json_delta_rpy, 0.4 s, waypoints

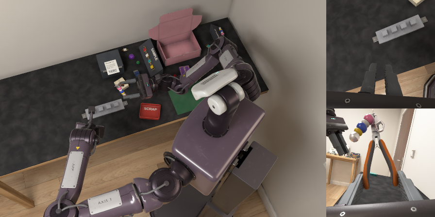R 531 -71 187, 51 83 22, 79 -55 28, 56. L 517 163 212, 49 -29 -82, -78 -57 -27, 14. Base. Camera -59 425 1521, 26 -36 -90, -78 -62 2

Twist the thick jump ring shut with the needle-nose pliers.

{"right": {"position": {"x": -0.1, "y": 0.3, "z": 0.4}, "rotation": {"roll": 0.1, "pitch": 0.0, "yaw": 0.0}, "grip": 0.42}, "left": {"position": {"x": -1.5, "y": 53.7, "z": -41.3}, "rotation": {"roll": -11.1, "pitch": 0.8, "yaw": 22.5}}, "base": {"forward": 0.0, "left": 0.1, "turn_left": 0.0}}
